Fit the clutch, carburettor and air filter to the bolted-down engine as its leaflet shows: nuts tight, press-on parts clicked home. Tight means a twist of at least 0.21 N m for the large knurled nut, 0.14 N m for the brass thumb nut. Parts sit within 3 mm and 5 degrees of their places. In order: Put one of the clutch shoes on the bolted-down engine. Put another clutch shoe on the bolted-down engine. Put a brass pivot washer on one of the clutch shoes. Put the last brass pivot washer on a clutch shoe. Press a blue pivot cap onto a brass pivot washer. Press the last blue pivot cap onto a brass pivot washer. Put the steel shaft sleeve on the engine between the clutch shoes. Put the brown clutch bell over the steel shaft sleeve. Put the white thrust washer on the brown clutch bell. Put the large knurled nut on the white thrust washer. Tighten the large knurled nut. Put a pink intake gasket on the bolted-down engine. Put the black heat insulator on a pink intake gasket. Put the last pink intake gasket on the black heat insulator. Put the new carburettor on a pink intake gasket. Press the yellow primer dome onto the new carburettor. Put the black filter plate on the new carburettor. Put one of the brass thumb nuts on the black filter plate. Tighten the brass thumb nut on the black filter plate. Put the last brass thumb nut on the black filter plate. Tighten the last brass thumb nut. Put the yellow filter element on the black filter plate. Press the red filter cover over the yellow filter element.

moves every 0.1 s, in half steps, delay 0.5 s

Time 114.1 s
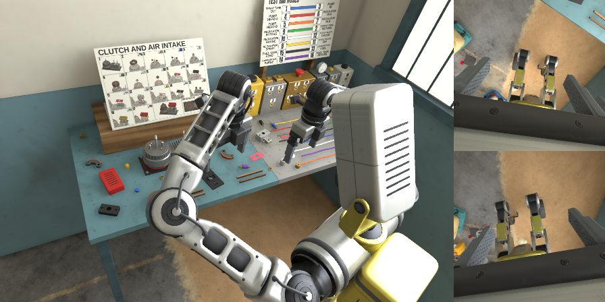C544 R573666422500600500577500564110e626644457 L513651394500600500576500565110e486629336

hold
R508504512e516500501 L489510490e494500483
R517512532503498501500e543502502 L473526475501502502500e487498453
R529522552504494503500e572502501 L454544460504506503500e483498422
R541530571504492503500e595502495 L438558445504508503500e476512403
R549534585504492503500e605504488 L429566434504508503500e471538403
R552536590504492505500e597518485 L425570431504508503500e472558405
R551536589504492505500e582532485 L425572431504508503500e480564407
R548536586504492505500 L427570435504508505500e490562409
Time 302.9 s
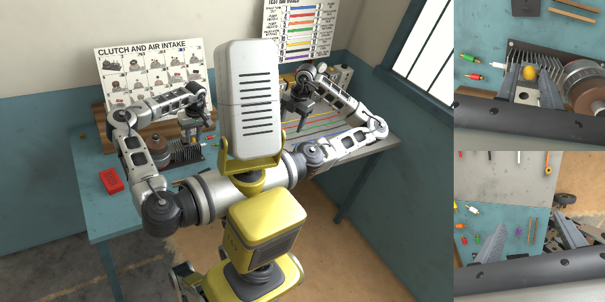C544 R580687482500600500569500427070e638662451 L489710477500600500409500458026e441653424

L559536432500480500500e500498500
L563558428500480500500
L559570432499482498500
L550576443497484499500
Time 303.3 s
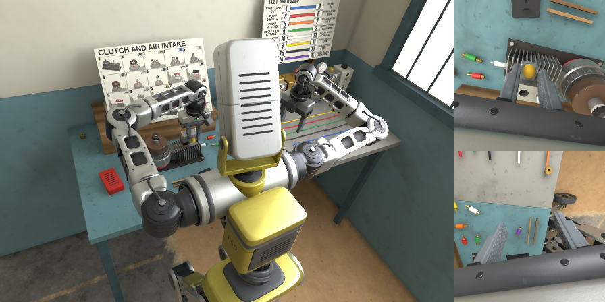C544 R580687482500600500569500427070e638662451 L490706477500600500409500458026e441651423

L536574459498488501500
L519566480500494500500
L507546492
L501520497
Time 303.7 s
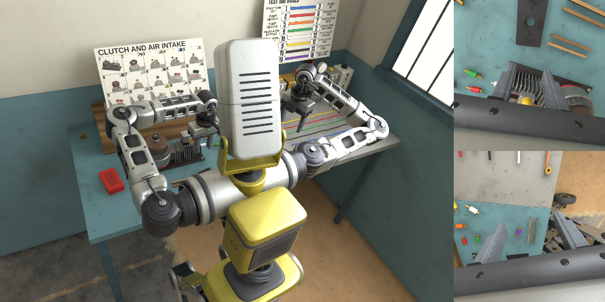C544 R580687482500600500569500427070e638662451 L501712464500600501416500446039e441651423

hold
hold
L495512504500498500500
L494524507
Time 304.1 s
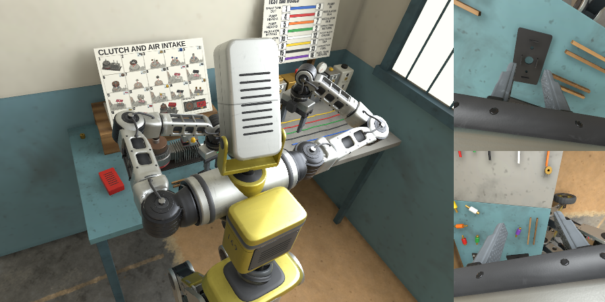C544 R580687482500600500569500427070e638662451 L509728455499600500421500439039e445658426

L495530504
L499530503
L500518500
hold
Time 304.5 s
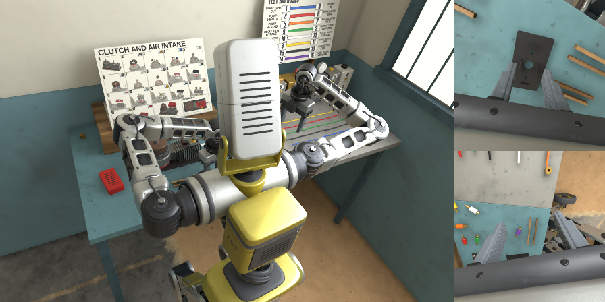C544 R580687482500600500569500427070e638662451 L509730454500600500421500439039e445659426

L500500500
L500500500500500500461
hold
hold
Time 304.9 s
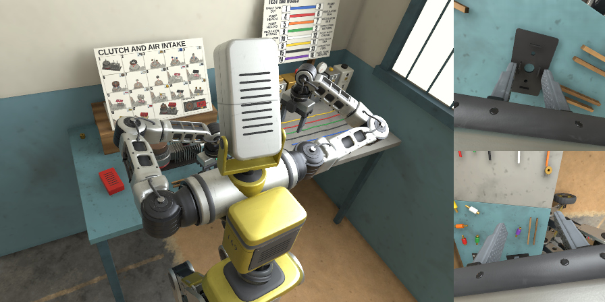C544 R580687482500600500569500427070e638662451 L508736455500600500421500438039e445662427

hold
hold
hold
L500474500
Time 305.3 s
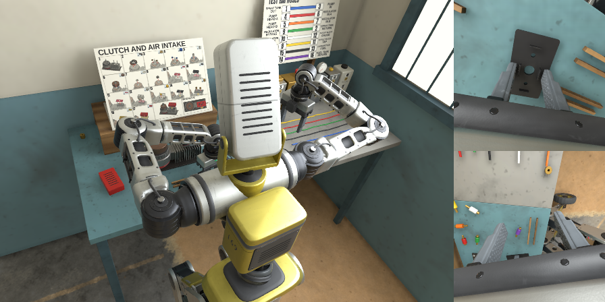C544 R580687482500600500569500427070e638662451 L508737455500600500421500438029e445663427

L500444500
L500414500
L498394501
L498384501500502500500
L497386504500508500500
L487410519498530501500
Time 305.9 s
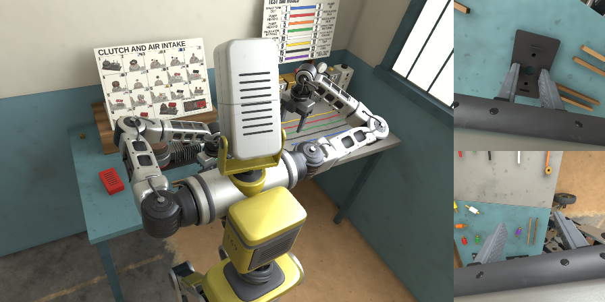C544 R580687482500600500569500427070e638662451 L508735455500600500421500438029e445662426

L474438534498554501500
L470468543500568500500
L468490544500574500500
L466498545500576500500
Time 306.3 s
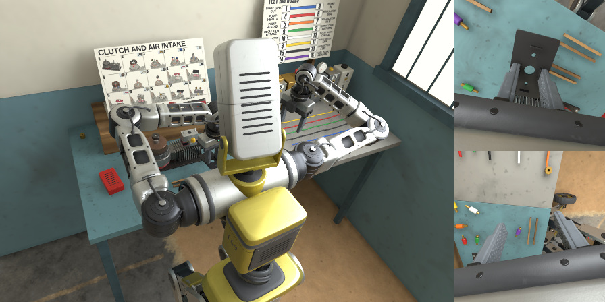C544 R580687482500600500569500427070e638662451 L508710455500600501420500439029e443650424

L466498545502574499500
L468498544502574499500
L466496545500574500500
L469496546500576500500
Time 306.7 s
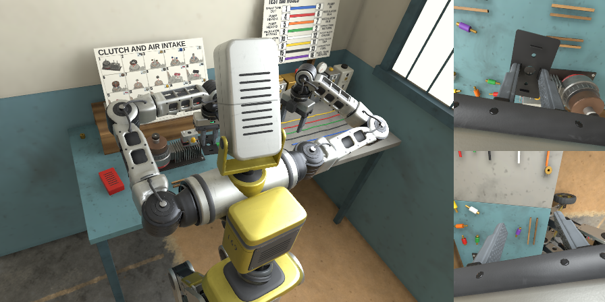C544 R580687482500600500569500427070e638662451 L503698463500600500403500477029e443646423

L468498544502576499500
L468498544503574501500
L471500541503568501500
L477512531500554500500
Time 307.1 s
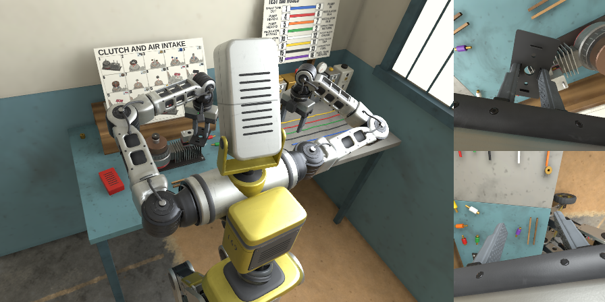C544 R580687482500600500569500427070e638662451 L495697472500600500405500533029e442649423

L483524521500536500500
L492520511500518500500
hold
hold
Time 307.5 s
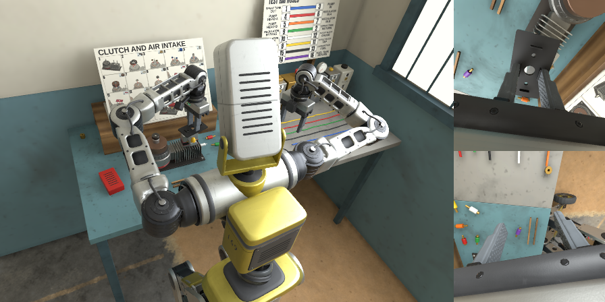C544 R580687482500600500569500427070e638662451 L489697481501600500432500574029e444651425

hold
L501504502502500499500
L501508502503502501500
L500512500
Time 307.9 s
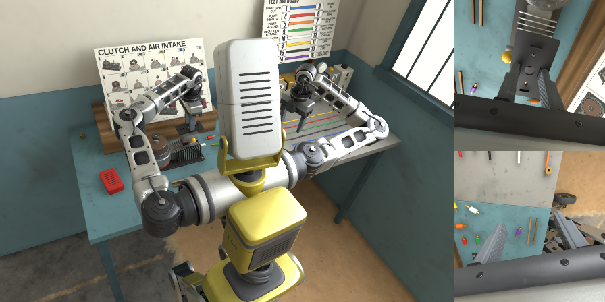C544 R580687482500600500569500427070e638662451 L485700486501600500457501590029e446653426

L500512500500500500500
L500512500
L500510500
L500510500
L500510500
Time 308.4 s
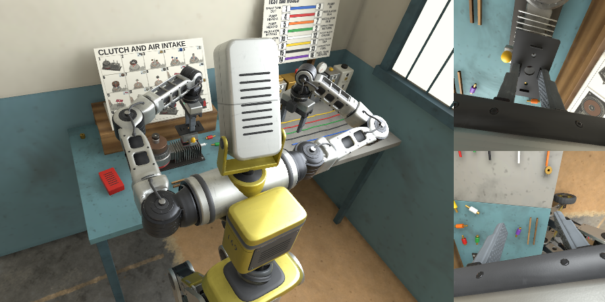C544 R580687482500600500569500427070e638662451 L485701486501600501457500590029e445654426

L500512500
L500510500
L500510500
hold
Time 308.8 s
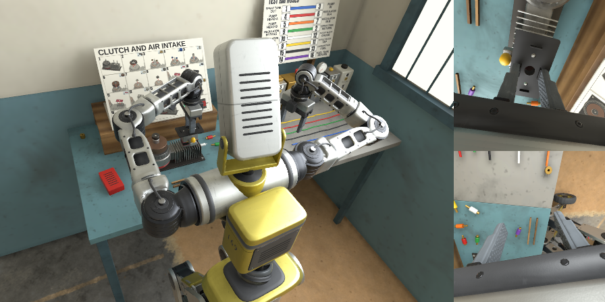C544 R580687482500600500569500427070e638662451 L485704486500600501457499590029e445655426

hold
hold
L497508504499498498500
L499508503
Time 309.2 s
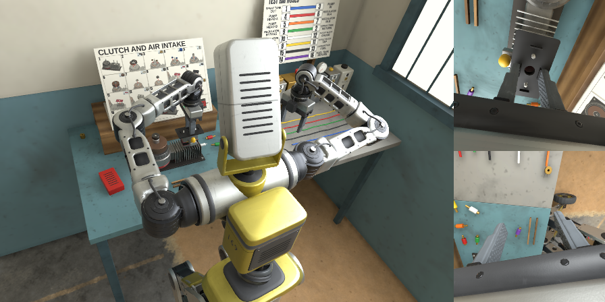C544 R580687482500600500569500427070e638662451 L485705486500600501457499590029e445656426

L502506499500502500500
L503506496
L500506496500500500500
L497504499500496500500
L499500503500500500500
L504500505
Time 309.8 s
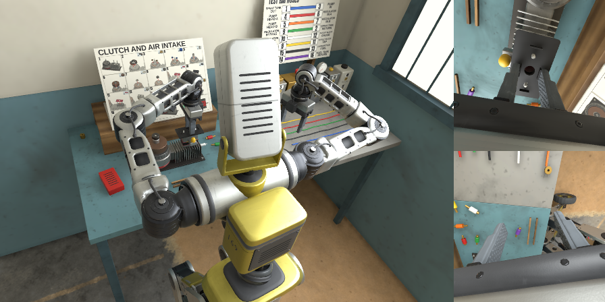C544 R580687482500600500569500427070e638662451 L485705486500600500457500590029e446656426

L504500505500502500500
L501500502
L500500500
L500502500
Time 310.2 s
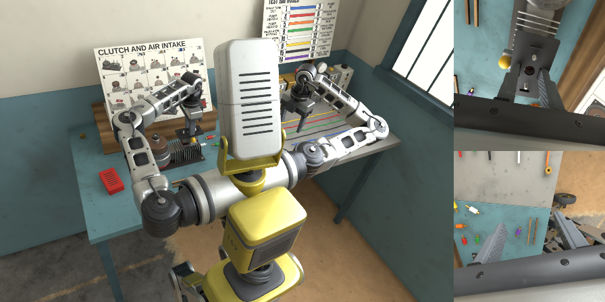C544 R580687482500600500569500427070e638662451 L485706486500600501457499590029e445656426

hold
L500502500
hold
hold
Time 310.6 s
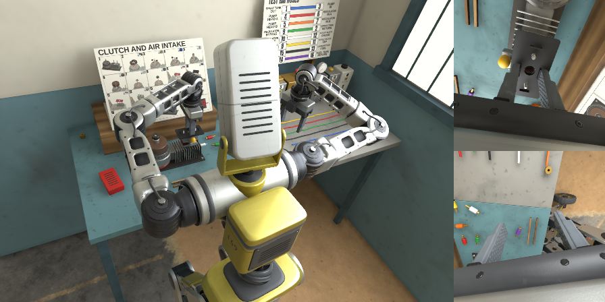C544 R580687482500600500569500427070e638662451 L485706486500600500458500591029e446656426

L500500500500498500515
L500500500500498500509
hold
hold
hold
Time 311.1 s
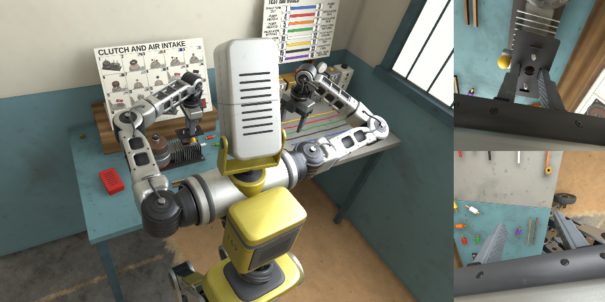C544 R580687482500600500569500427070e638662451 L485706486500600501458499591029e445656426

R508502498500492500500 L496484495
R518508496500480500460 L489460485500502500500
R531536492500468500460 L469454459500504500500
R541574489498456501460 L446464428500504500500
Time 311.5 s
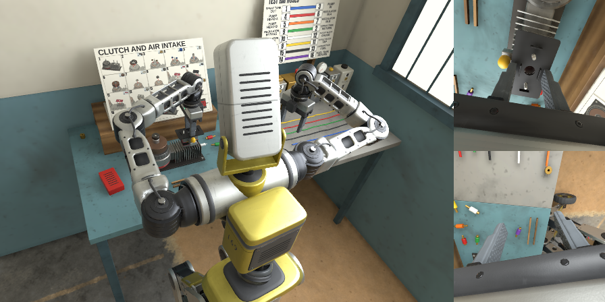C544 R580687482500600500569500427070e638662451 L485706486500600501457500590038e445656426

R546598489500450500490 L430476409500504500500
R548606488500448500500 L427484402499506498500
R548606488500450500500e520506431 L426488400497506499500e447502454
R546602489500452500500e513504443 L423488399498506501500e425498407
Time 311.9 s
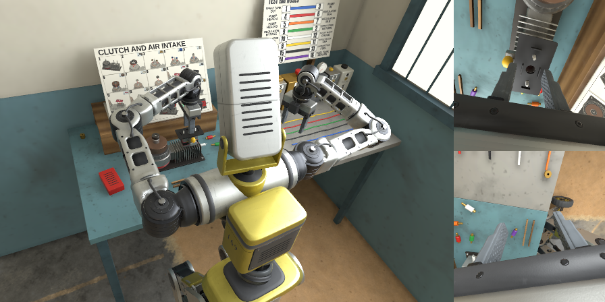C544 R583689481500600500576500435053e639662449 L484701484500600501458499591038e444654425

R534588493501462502500e507498463 L423490399499506498500e427496393
R522568494500476500500e504496485 L422488397499506498500
R510540498502488499500 L426488400498508501500
R504516498 L426488400498508501500
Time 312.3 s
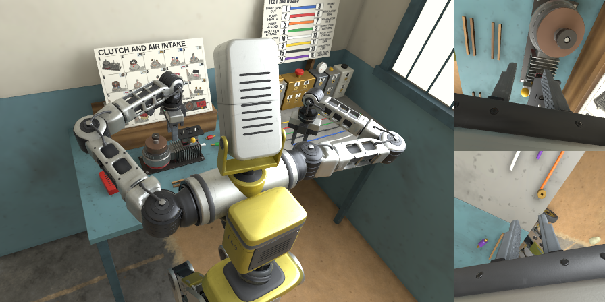C544 R592708479500600500593500462027e646664433 L471696467500600502461499592038e425652411

L423488399498506501500
L423490399498506501500
L426488400497506499500
L424488401497506499500
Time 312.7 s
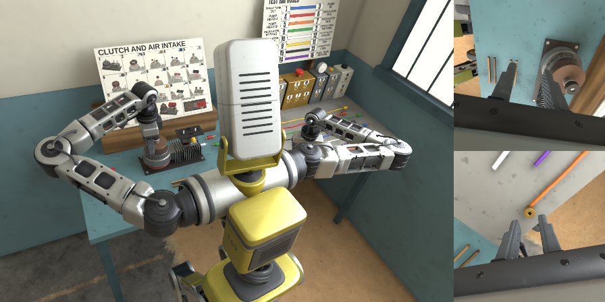C544 R600729477500600499600500491027e648664425 L452693442500600501466499594038e410652389

L424488401498506501500
L427490402498506501500
L438490417498506501500
L452492436
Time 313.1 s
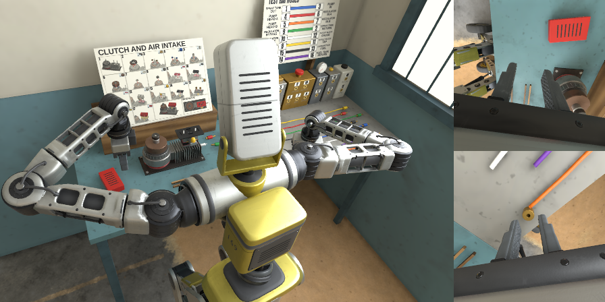C544 R600729477500600500600500492027e648664425 L438691423500600502470499595038e403656362

L469496464498502501500
L487500486
hold
L500500500
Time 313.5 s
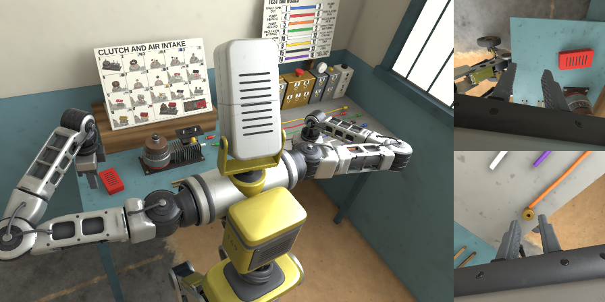C544 R600729477500600500600500491027e648664425 L420688399500600501475499597038e406660336

hold
R499508503
R499522503
R501530502
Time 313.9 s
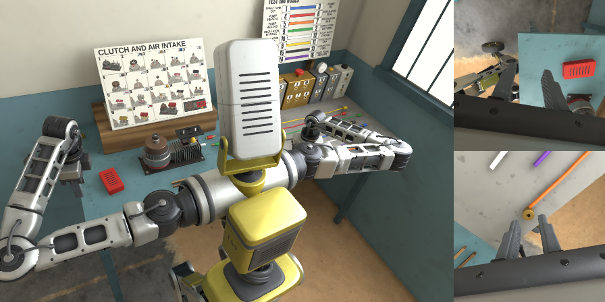C544 R600729477500600500600500491027e648664425 L415687393500600501477499597038e410662327

R501530502
R498522501
hold
hold
R500500500500500500473
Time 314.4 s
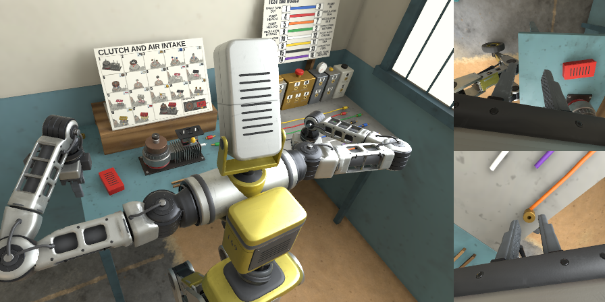C544 R599732478500600500600500491027e648663426 L415687393500600500477500597038e410662327

hold
hold
hold
hold
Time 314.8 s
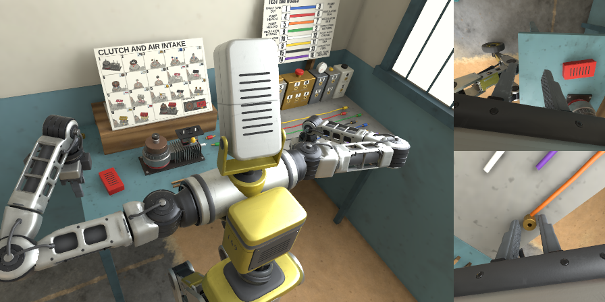C544 R599736478500600500600500491027e647663427 L415687393500600500477500597038e410662327

hold
R487478502
R470456503
R439452507
R408456511
R391460512 L500500500
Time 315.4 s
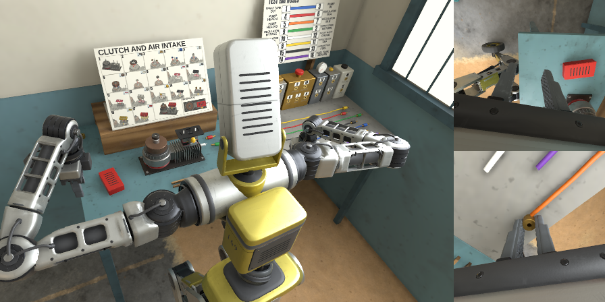C544 R599736478500600500600500491018e647663427 L415687393500600500477500597038e410662327

R386462512
R383462511
R384462513
R384462513e411486598 Le500500500
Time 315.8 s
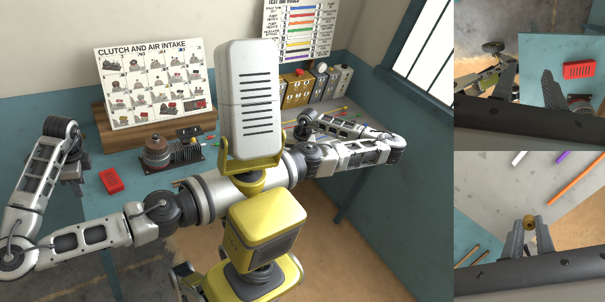C544 R590728479500600500600500491018e646663432 L415687393500600500477500597038e410662327

R385464510e406480587
R385462510e395480577
R383464511e391480565
R384462513
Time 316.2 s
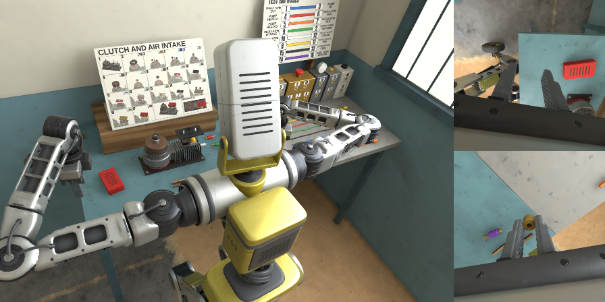C544 R568720481500600500600500491018e635664456 L415687392500600500477500597038e410662327

R386462512
R386462512
R385464510
R386466512
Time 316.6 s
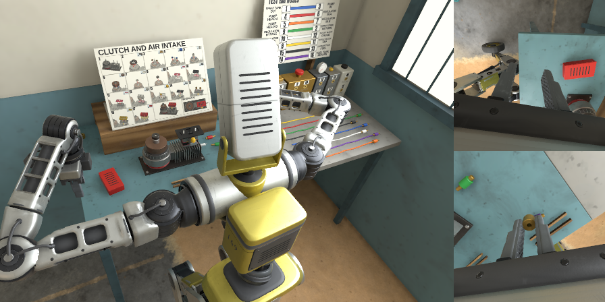C544 R542712484501600500600499491018e613661476 L415687392500600500477500597038e410662327

R392470511
R418488508
R445508506
R474512506
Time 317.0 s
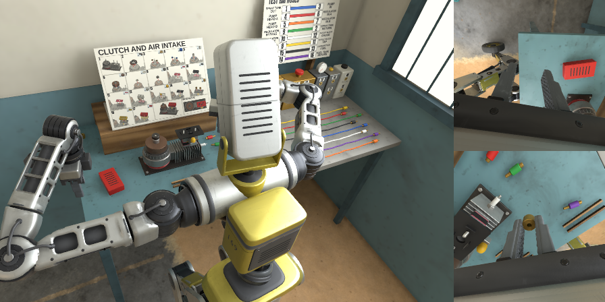C544 R514703486501600500600499491018e588656485 L415687393500600500477500597038e410662327

R493506503
hold
hold
R500500500
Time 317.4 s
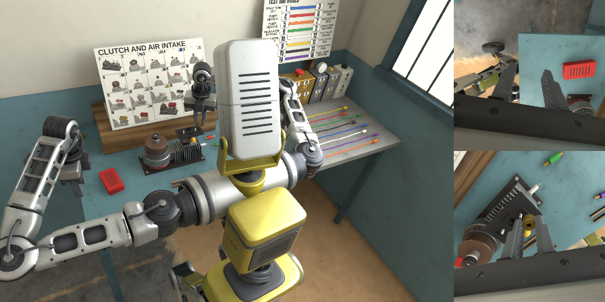C544 R493698488501600500600499491018e565653486 L415687392500600500477500597038e410662327

R499504498
R499506498
R500508500
R498510501
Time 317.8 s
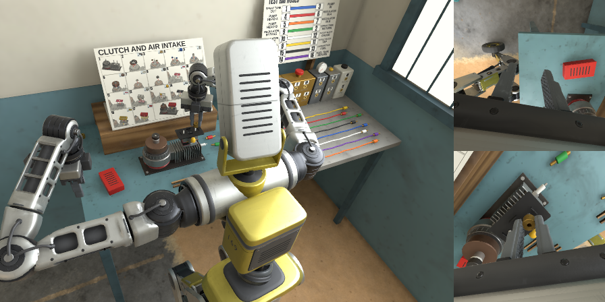C544 R491699489500600500600500491018e562654485 L415687393500600500477500597038e410662327

R500510500
R500508500
R500510500
R500510500
R500510500
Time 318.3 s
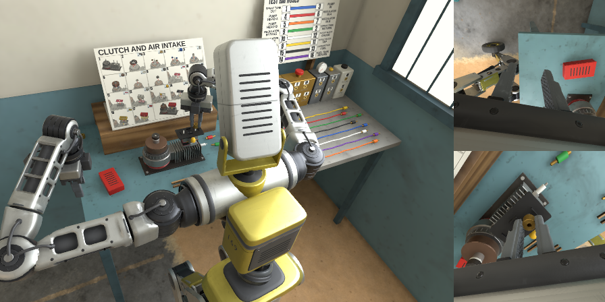C544 R491701488500600500600500491018e562654485 L415687392500600500477500597038e410662327

R501508502
R501506502
hold
hold
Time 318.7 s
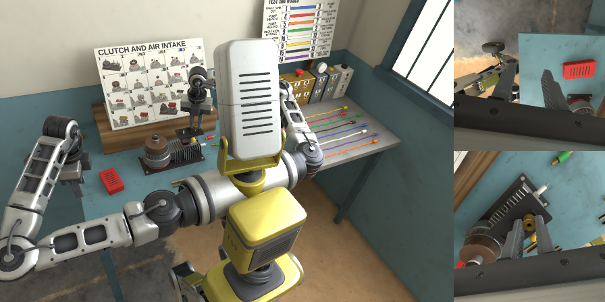C544 R491703488500600500600500491018e562655485 L415687392500600500477500597038e410662327

R501504502500546500500e502492499
R501504502500592500500
R501504502499608498500
R501504502499610498500
R503504501500610500500
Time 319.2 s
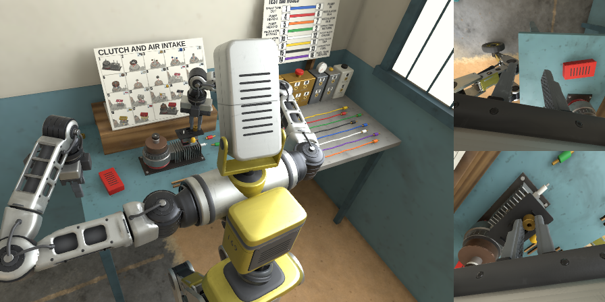C544 R490704488500600500600500491018e562656485 L415687392500600500477500597038e410662327

R503504501500608500500
R503504501499608498500
R502504499501610497500
R502504499501610497500e499488498
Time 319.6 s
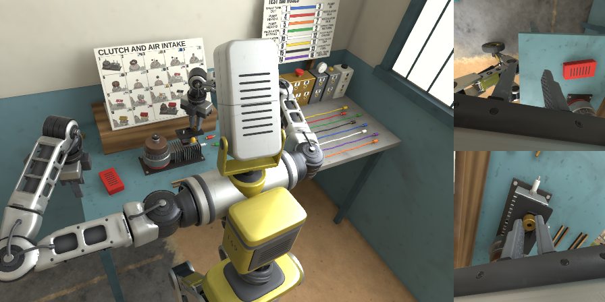C544 R490704488500600500587500450018e562654485 L415687392500600500477500597038e410662327

R502504499499610498500
R502504499499610498500
R502504499499608498500
R502504499500608500500
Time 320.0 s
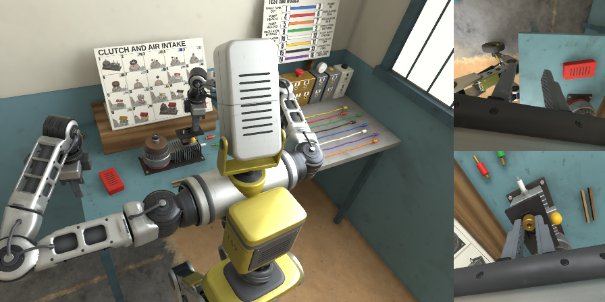C544 R490704488499600499523500403018e563654485 L415687392500600500477500597038e410662327

R502504499500610500500
R501504497499610498500
R501504497499610498500e498486496
R501504497500608500500
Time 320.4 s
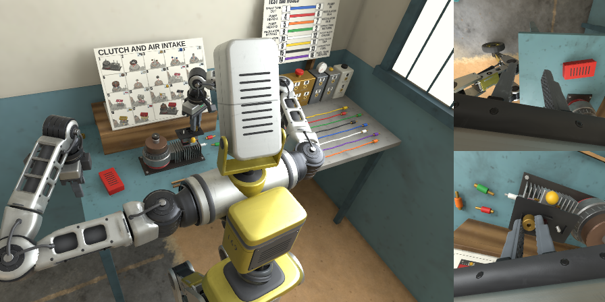C544 R490704489500600500435500424018e562651485 L415687392500600500477500597038e410662327

R501504497500608500500
R499504498497610499500
R499504498497602499515
R499504498500564500508
